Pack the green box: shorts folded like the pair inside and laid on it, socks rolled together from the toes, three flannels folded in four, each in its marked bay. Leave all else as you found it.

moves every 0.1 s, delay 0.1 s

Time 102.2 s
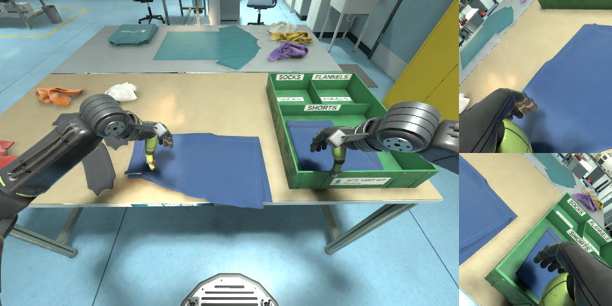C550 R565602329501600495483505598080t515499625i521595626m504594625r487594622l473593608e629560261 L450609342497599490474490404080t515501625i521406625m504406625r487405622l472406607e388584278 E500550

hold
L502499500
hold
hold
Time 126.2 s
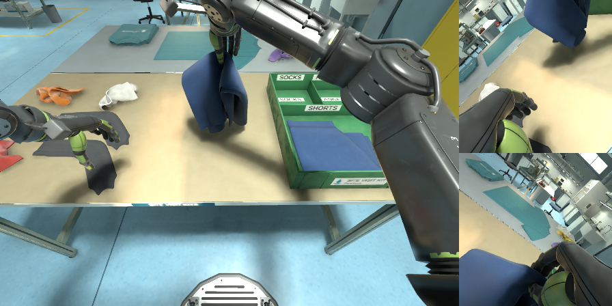C550 R494559387500598521500479598003t513543622i523560626m504562626r487557622l473556610e558537313 L420592332506600499475501403081t515502625i521405625m504405625r487405622l472405607e368559246 E500550

L513477542496500487500t500502500i500498500m500498500r500498500l500498499
L514476541497499487500m500498500
L514476540497499487500t500502500i500498500m500498500r500498500l500498499
L513476540497499487500
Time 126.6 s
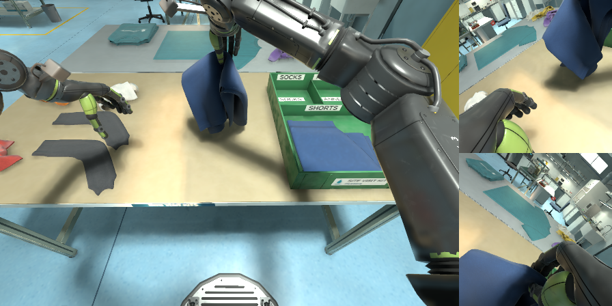C550 R494560387500598521500479598003t513543622i523560626m504562626r487557622l473556610e558537312 L426582350526596493475499403086t515504625i521403625m504403625r487402622l473403606e377572267 E500550

L512477541498499487500i500498500m500498500r500498500l499497499
L512478541498499487500
L514479540497499487500
L521483536498499488500
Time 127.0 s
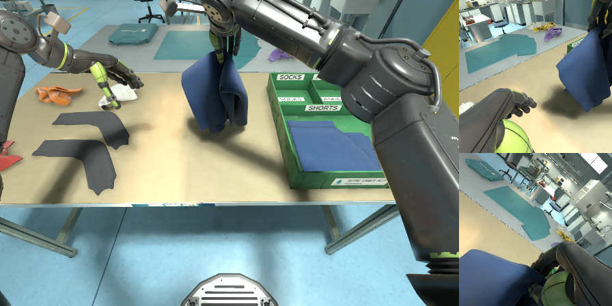C550 R494560387500598521500479598003t513543622i523560626m504562626r487557622l473556610e558537312 L431573366542590489476499403089t515505625i521400625m504401625r487401622l472401605e389571285 E500550

L527488532499498489500
L530491529499498490500
L530491529498498490500
L531492530498498491500
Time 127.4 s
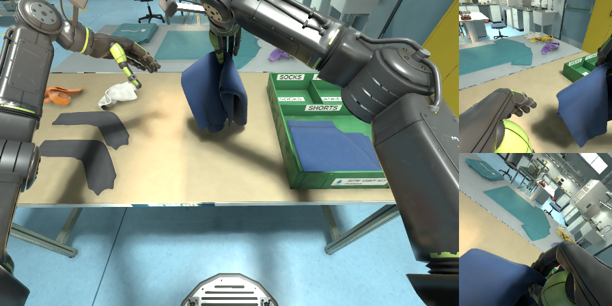C550 R494560386500598521500479598003t513543622i523561626m504562626r487557622l473556610e558537312 L444567382559579486477500403090t515505625i521400625m504401625r487400622l472401605e402567298 E500550

L531492530499498491500
L530492528499498490500
L527491526499498491500
L519494516499499494500
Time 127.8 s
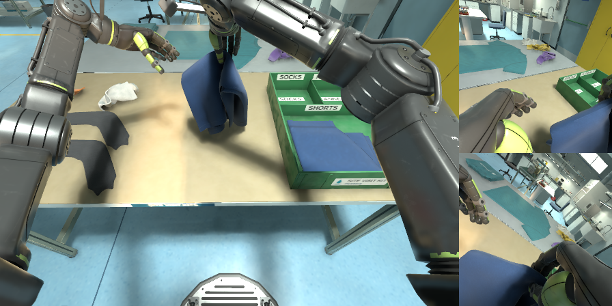C550 R494560386500598521500479598003t513543622i523560626m504562626r487557622l473556610e558537311 L455564394569571484478500402090t515505625i521400625m504401625r487400622l472401605e417559307 E500550

L508497505500499498500
hold
hold
hold
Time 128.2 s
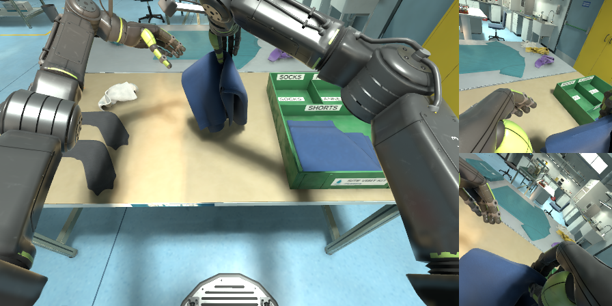C550 R494560386500598521500479598003t513543622i523561626m504562626r487557622l473556610e558537311 L460562399573567484479500402090t515505625i521400625m504401625r487400622l472401605e423553310 E500550

hold
L503498497
L503498495
hold
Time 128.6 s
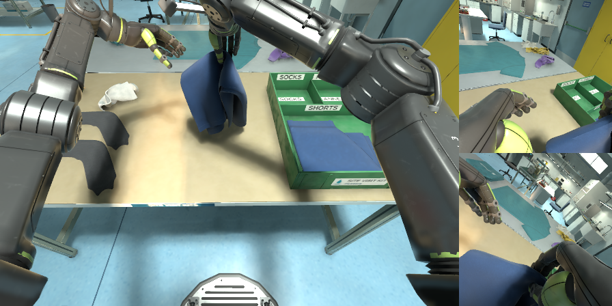C550 R494560386500598521500479598003t513543622i523560626m504562626r487557622l473556610e558537311 L460562398573567485479500402090t515505625i521400625m504401625r487400622l472401605e423553310 E500550

hold
hold
hold
hold
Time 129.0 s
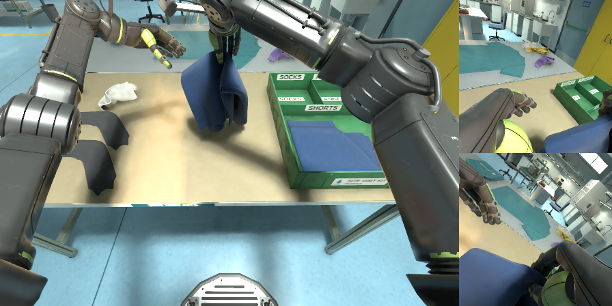C550 R494560386500598521500479598003t513543622i523560626m504562626r487557622l473556610e558537311 L460562398573567485479500402090t515505625i521400625m504401625r487400622l472401605e423554309 E500550

hold
hold
hold
hold
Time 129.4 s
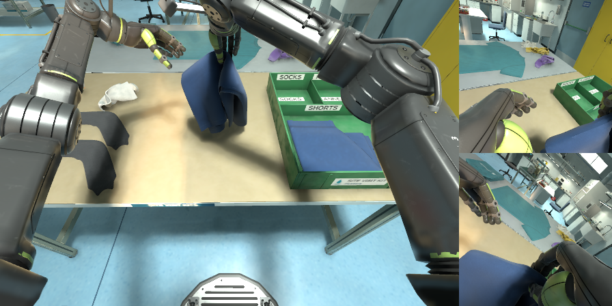C550 R494560386500598521500479598003t513543622i523560626m504562626r487557622l473556610e558537311 L460562398573567485479500402090t515505625i521400625m504401625r487400622l472401605e423554309 E500550

hold
hold
hold
hold
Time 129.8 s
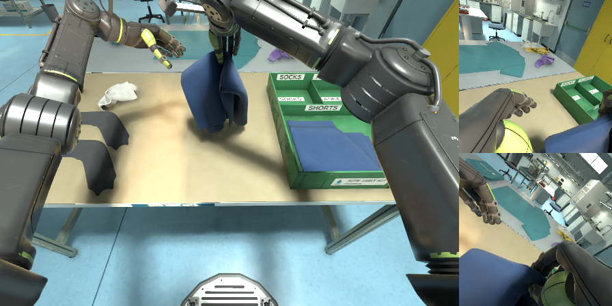C550 R494560386500598521500479598003t513543622i523560626m504562626r487557622l473556610e558537311 L460562398573567485479500402090t515505625i521400625m504401625r487400622l472401605e423554309 E500550

hold
hold
hold
hold
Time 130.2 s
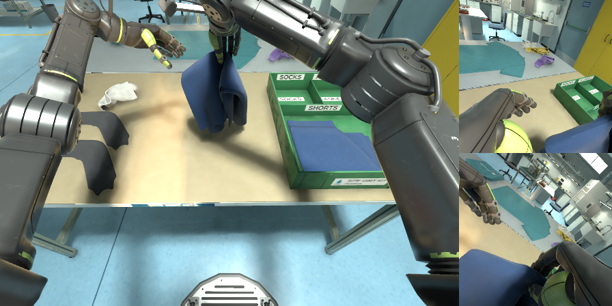C550 R494560386500598521500479598003t513543622i523560626m504562626r487557622l473556610e558537311 L460562398573567485479500402090t515505625i521400625m504401625r487400622l472401605e423554309 E500550

hold
hold
hold
hold
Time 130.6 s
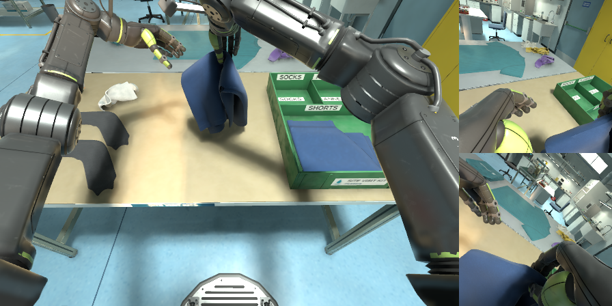C550 R494560386500598521500479598003t513543622i523560626m504562626r487557622l473556610e558537311 L460562398573567485479500402090t515505625i521400625m504401625r487400622l472401605e423554309 E500550

hold
hold
hold
hold
hold
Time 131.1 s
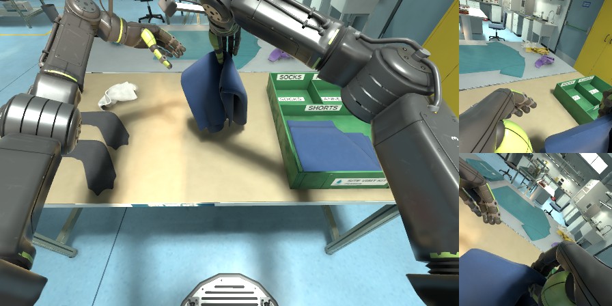C550 R494560386500598521500479598003t513543622i523560626m504562626r487557622l473556610e558537311 L460562398573567485479500402090t515505625i521400625m504401625r487400622l472401605e423554309 E500550

hold
hold
hold
hold
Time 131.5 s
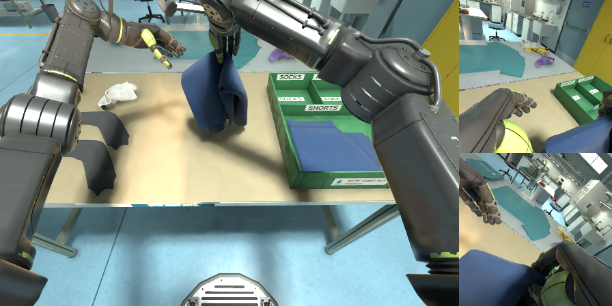C550 R494560386500598521500479598003t513543622i523560626m504562626r487557622l473556610e558537311 L460562398573567485479500402090t515505625i521400625m504401625r487400622l472401605e423554309 E500550

hold
hold
hold
hold
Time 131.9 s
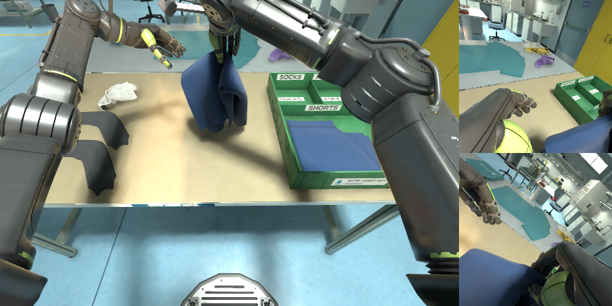C550 R494560386500598521500479598003t513543622i523560626m504562626r487557622l473556610e558537311 L460562398573567485479500402090t515505625i521400625m504401625r487400622l472401605e423554309 E500550

hold
hold
L508506496
L516513494
L519516493
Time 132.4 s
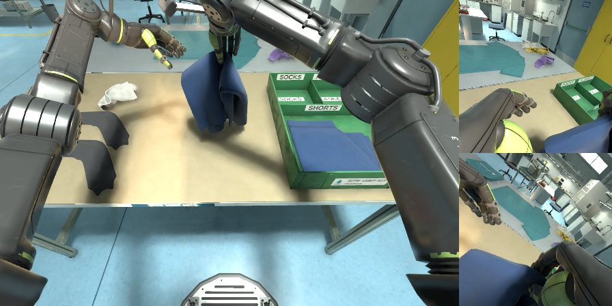C550 R494560386500598521500479598003t513543622i523560626m504562626r487557622l473556610e558537311 L460562398573567485479500402090t515505625i521400625m504401625r487400622l472401605e422556309 E500550

L519515494
L519515494e500514498
Re498497500 L519516494
L518515493
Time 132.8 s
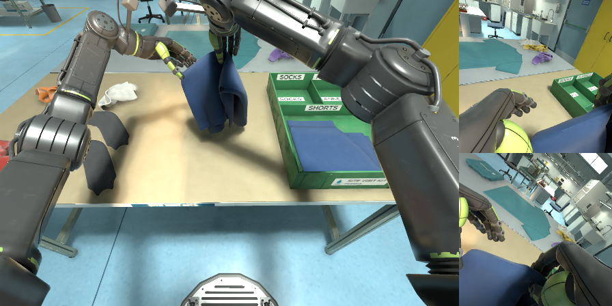C550 R494560386500598521500479598003t513543622i523560626m504562626r487557622l473556610e558537311 L468570396573567485479500402090t515505625i521400625m504401625r487400622l472401605e422565308 E500550

L517514494
L511509496
hold
L502498498
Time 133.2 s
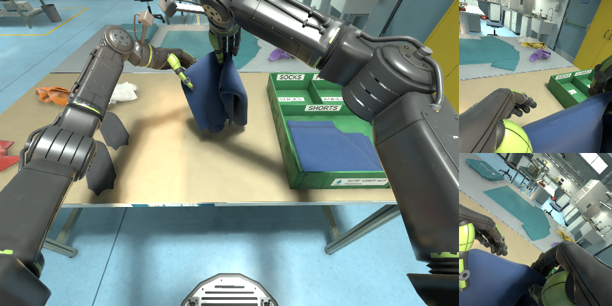C550 R494560386500598521500479598003t513543622i523560626m504562626r487557622l473556610e558537311 L475577394573567485480500402090t515505625i521400625m504401625r487400622l472401605e422570307 E500550

hold
hold
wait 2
L500498499
hold
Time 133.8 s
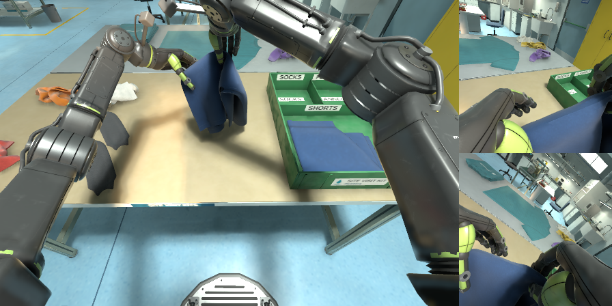C550 R494560386500598521500479598003t513543622i523560626m504562626r487557622l473556610e558537311 L475577394573567485479500402090t515505625i521400625m504401625r487400622l472401605e422570307 E500550

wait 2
Lt500496500i499502500m500501500r500503500l501502501
Lt501485502i499508501m500504500
Lt500494501i500503501m500502500
Lt501484501i500509501m500506500r500505500l500504502
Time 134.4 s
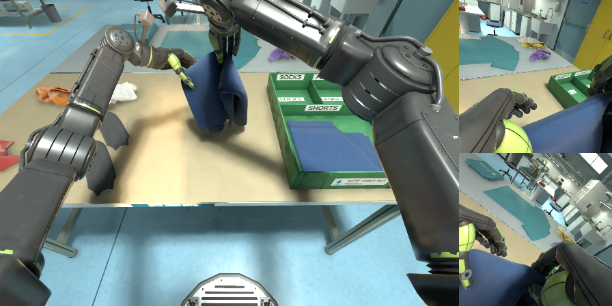C550 R494560386500598521500479598003t513543622i523560626m504562626r487557622l473556610e558537311 L475577394573567485479500402077t515497626i521405626m504403625r487403622l472402606e422570307 E500550

Lt500503499i500499499m500501500r500505500l500504502
Lt500490500i500506500m500504500r500504500
Lt500505499i500497499r500504500l500503501
Lt500490499i500506500m500506500l500503501
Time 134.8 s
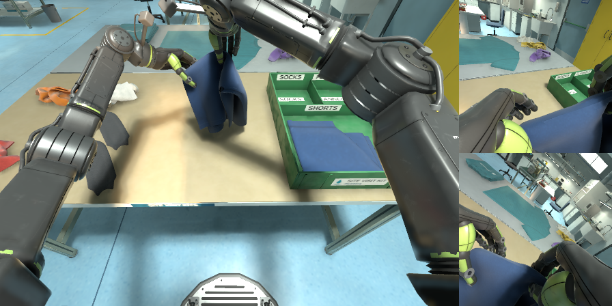C550 R494560386500598521500479598003t513543622i523560626m504562626r487557622l473556610e558537311 L475577394573567485479500402067t515490626i521409626m504407625r487408622l472406608e422570307 E500550

Lt500505499i500499500m500501500r500503500l500503501
Lt500491499i500507500m500505500r500504500l500503501
Lt500502499i500499499m500501500r500504500l500504501
Lt500492499i500503500m500503500
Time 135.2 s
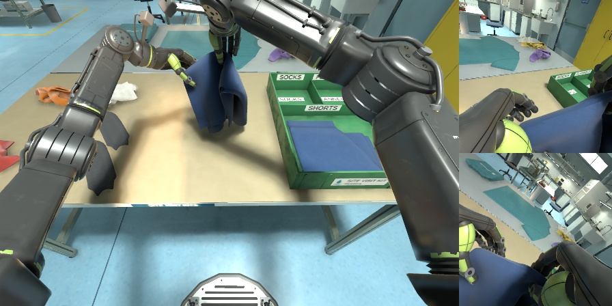C550 R494560386500598521500479598003t513543622i523560626m504562626r487557622l473556610e558537311 L475577394573567485479500402063t515489625i521411626m504410625r487412622l472410609e422570307 E500550

Lt500505500i500502500m500504500r500502500
hold
Lt500502500i500503500m500505500r500504500l500503500
Li500503500r500503500
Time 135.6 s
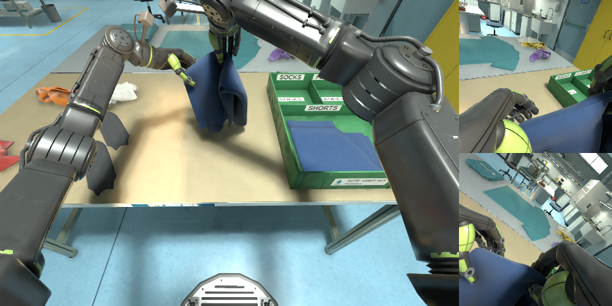C550 R494560386500598521500479598003t513543622i523560626m504562626r487557622l473556610e558537311 L475577394573567485479500402059t515490625i521415626m504416625r487415622l472413610e422570307 E500550

Lt499500500i500499500m500501500r500505500l500504500
Lt500492500i500504500m500502500r500505500l500504500
Lt500496500m500504500r500503500l500502500
hold
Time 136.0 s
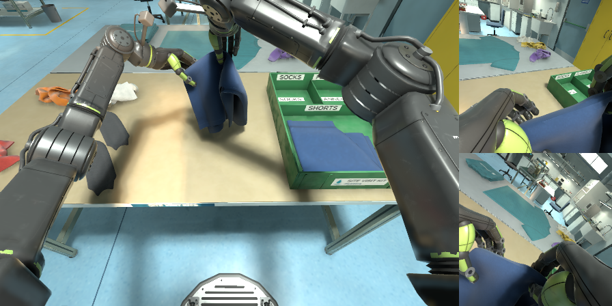C550 R494560386500598521500479598003t513543622i523560626m504562626r487557622l473556610e558537311 L475577394573567485479500402055t515487625i521417626m504418625r487420622l473418610e422570307 E500550

Lt500494499i500503499r500503500l500503500
Lt500501500r500499500l500500499
Lt500498500i500502500m500501500r500505500l500505500
Lt501489498i500507499m500505499r500505500l500505500
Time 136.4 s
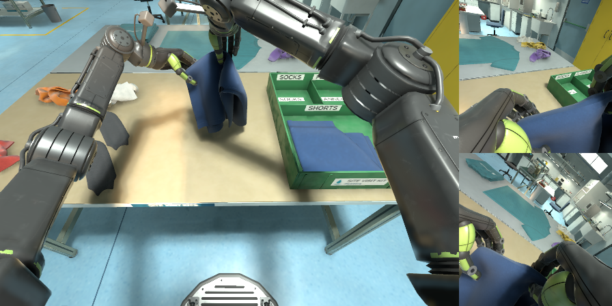C550 R494560386500598521500479598003t513543622i523560626m504562626r487557622l473556610e558537311 L475577394573567485479500402045t515482624i521422625m504422625r487422622l473421609e422570307 E500550

Lt500496500i500502500m500501500r500504500l500504500
Lt501488498i500507499m500504499r500503500l500503500
Lt499500500i500500501m500501500r500503500l500503500
Lt500489498i500506500m500504500
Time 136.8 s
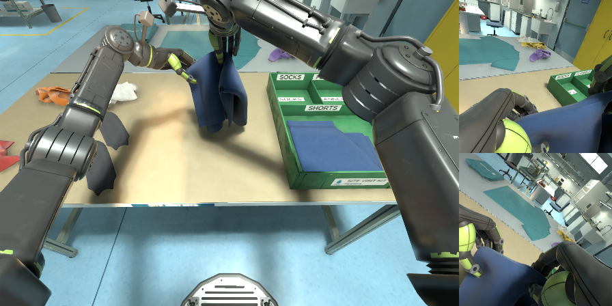C550 R494560386500598521500479598003t513543622i523561626m504562626r487557622l473556610e558537311 L475577394573567485479500402031t516473623i521428625m504425625r488428622l472426609e422570307 E500550

Lt501482495i500511498m500507499r500503500l500503500
Lt501486496i500509498m500506499r500503500l500503500
Lt501488497i500508498m500506499r500504500l500504500
Lt500499500i500503500r500505500l500505500
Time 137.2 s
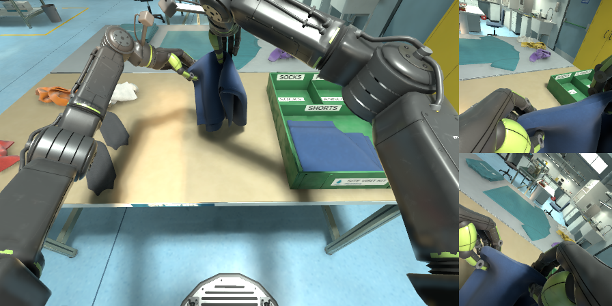C550 R494560386500598521500479598003t513543622i523561626m504562626r487557622l473556610e558537311 L475577394573567485479500402010t516459620i521436624m504431624r488431622l472429609e422570307 E500550

Lt500494499i500506499m500504500
Lt500495499m500503500r500503500l500503500
Lt502485494i500510497m500506499r500503500l500503500
Lt502484493i500512497m500506499r500503500l500503500
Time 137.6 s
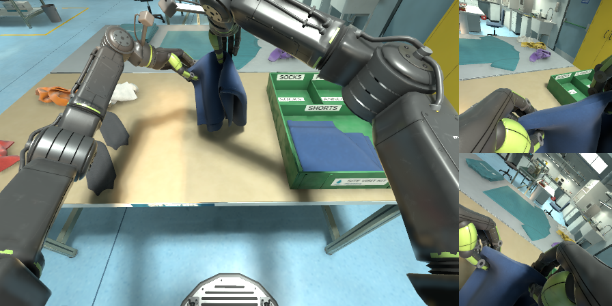C550 R494560386500598521500479598003t513543622i523561626m504562626r487557622l473556610e558537311 L475577394573567485479500402005t516458621i521438624m504436624r488437622l472435609e422570307 E500550

Lt502479489i499515495m500507498r500503500l500503500
Lt502478489i499517494m500507498
Lt503477488i499518494m500507498r500502500l500502500
Lt503476487i500519493r500502500l500502500
Lm501508497r500503500l500502500
Lt502475487i499520493l500502500
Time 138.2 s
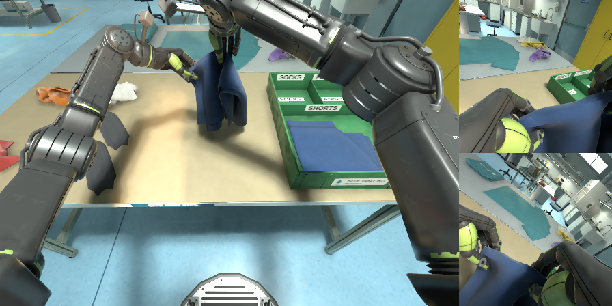C550 R494560386500598521500479598003t513543622i523561626m504562626r487557622l473556610e558537311 L475577394573567485479500402002t517456621i521438625m504440624r488440622l472439609e422570307 E500550

hold
Lt502475486i498521492m500508497r500501500l500502500
Lt502474486r500502500
hold
Li497522492m501508497l501501500
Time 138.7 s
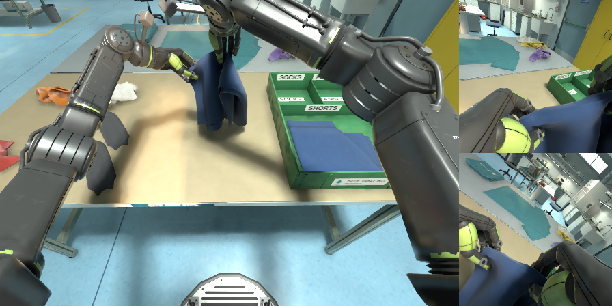C550 R494560386500598521500479598003t513543622i523561626m504562626r487557622l473556610e558537311 L475577394573567485480500402001t518455621i523438625m504441624r488444622l472442609e422570307 E500550

hold
Lt502474485i498523491m501508497r500501500l500501500
Lt502473485l500501500
Lm500508497
hold
Li501524491l500501500
Lr500501500
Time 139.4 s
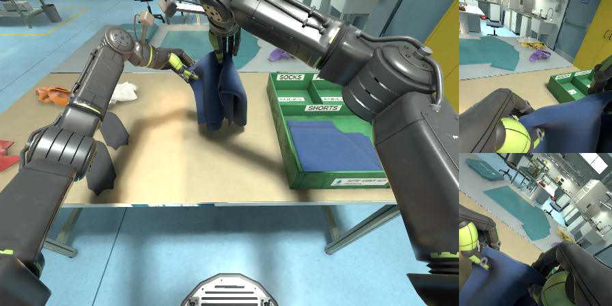C550 R494560386500598521500479598003t513543622i523561626m504562626r487557622l473556610e558537311 L475577394573567485479500402000t518455621i519437626m504443624r488446622l472444609e422570307 E500550

hold
Lt501473485m501506497r500501500l500501500
Lr500501500
hold
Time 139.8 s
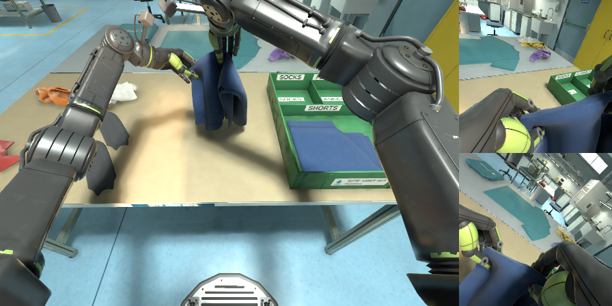C550 R494560386500598521500479598003t513543622i523561626m504562626r487557622l473556610e558537311 L475577394573567485480500402000t519454621i527437626m504447623r488447622l472444609e422570307 E500550

Li493525490
Lm500505498
hold
Ll500501500
Lt502473485r500501500
